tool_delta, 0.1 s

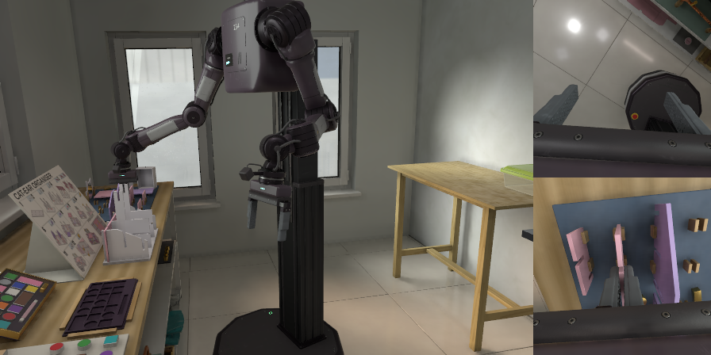R -612 440 1590, 0 100 0, -98 0 -18, 4. L -12 349 928, -13 99 -11, -64 0 77, 110. Base. Camera 1251, -1 22 97, 100 3 0

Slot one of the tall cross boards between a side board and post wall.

R500500499500500500496 L500500500500500500500 B500500500
